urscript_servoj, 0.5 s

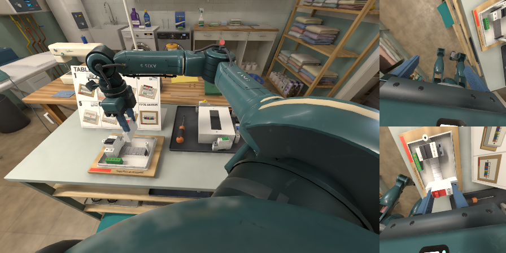R joints 92 36 -86 93 -88 95 15, 491 -155 172, 0 1 -100, 67 -74 -1, 44. L joints 118 46 -84 116 -60 104 -104, 341 161 327, 0 0 -100, 0 -100 0, 110. Torso joints 368. Base. Head -45 44. Camera 87 -58 499, 51 -51 -70, -71 -71 0
servoj([1.6075, 0.6304, -1.5059, 1.6213, -1.5308, 1.6518, 0.2582]) # right
rq_move(154) # right
servoj([2.0657, 0.7950, -1.4673, 2.0311, -1.0446, 1.8096, -1.8225]) # left
rq_move(0) # left
set_torso([0.368])
set_base([0.000, 0.000, 0.0000])
set_head([-0.7870, 0.7722])

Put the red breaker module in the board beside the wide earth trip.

servoj([1.6315, 0.4410, -1.5284, 1.4314, -1.5216, 1.6370, 0.2773]) # right
rq_move(176) # right
servoj([2.0743, 0.7911, -1.4623, 2.0199, -1.0351, 1.8188, -1.8244]) # left
set_torso([0.362])
